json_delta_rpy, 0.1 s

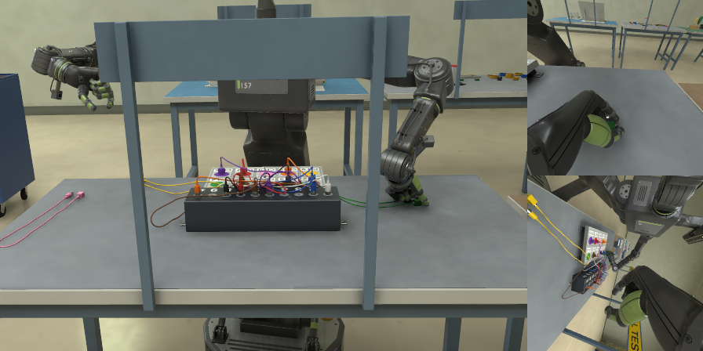R 397 -367 271, 65 57 -51, -65 76 1, 13, tips 15 27 124, 15 66 125, 6 43 74, -10 40 66, -22 39 59. L 277 474 14, -28 58 -77, 90 44 1, 4, tips 16 -34 124, 15 -62 126, 6 -44 74, -10 -40 66, -22 -39 60. Base. Camera 1688 394 530, -92 -23 -31, -23 97 -2

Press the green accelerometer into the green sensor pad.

{"left": {"position": {"x": 0.1, "y": -0.7, "z": -0.6}, "grip": 0.14, "thumb": {"thumb_x": -0.6, "thumb_y": 1.8, "thumb_z": 0.5}, "index": {"index_x": -1.0, "index_y": -0.1, "index_z": 0.4}}}
